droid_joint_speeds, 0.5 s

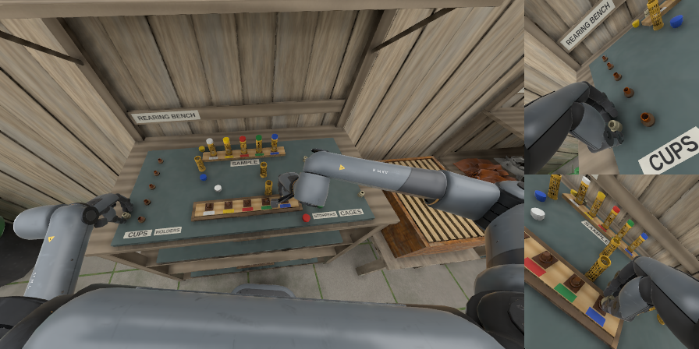R joints 51 59 -67 123 -145 67 -113, 449 -59 72, 1 0 -100, 97 25 1, 6, tips 17 35 124, 24 57 125, 6 59 125, -14 43 57. L joints -31 28 25 123 40 -64 -3, 358 505 41, 0 -1 -100, -99 -16 0, 27, tips 17 -25 124, 25 -68 125, 6 -68 125, -13 -40 66. Torso joints 734. Base. Head 3 53. Camera 123 4 620, 60 3 -80, 5 -100 0

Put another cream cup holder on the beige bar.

[-0.04, -0.04, -0.04, -0.08, -0.06, -0.06, -0.01, 1.00, 0.001, 0.011, -0.009, 0.000, -0.006, -0.003, 0.000, -0.005, -0.003, 0.000, 0.002, -0.002, 0.02, 0.01, -0.01, -0.02, -0.01, -0.01, 0.01, 0.72, 0.000, 0.000, 0.000, 0.000, 0.000, 0.000, 0.000, 0.000, 0.000, 0.000, 0.000, 0.000, -0.001, 0.000, 0.000, 0.000, 0.00, 0.00]
